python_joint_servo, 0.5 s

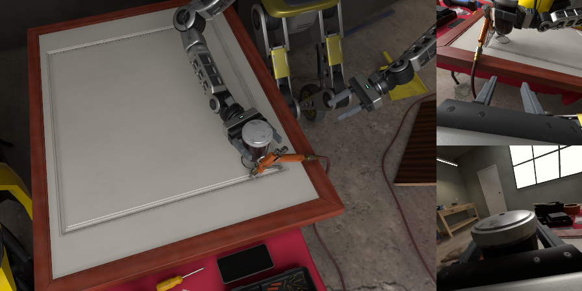R joints -7 57 -14 90 -144 -24 -162, 517 -393 156, 96 27 7, 27 -96 0, 91. L joints 74 21 -106 86 -42 19 -71, 430 -113 112, 0 -87 -50, -100 0 0, 50. Torso joints 280. Camera 1021 -669 992, -54 16 -83, 30 95 -1
right.servo_j([-0.123, 0.999, -0.249, 1.568, -2.505, -0.421, -2.830])
right.gripper.move(0.091)
left.servo_j([1.293, 0.363, -1.854, 1.502, -0.734, 0.337, -1.241])
left.gripper.move(0.050)
torso.move(0.280)

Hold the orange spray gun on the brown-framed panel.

right.gripper.move(0.065)
